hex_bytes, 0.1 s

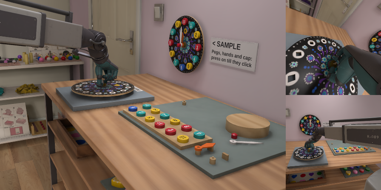R -156 306 1187, -2 100 -1, 33 2 94, 4, tips 18 31 103, 18 66 105, 7 33 70, -8 29 64, -17 31 57. Base. Camera 350, 1 27 96, 100 -2 0

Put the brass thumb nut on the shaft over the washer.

7FF7F68007FB807A7BFFF800800800800800800800800800800800800800800800800800800
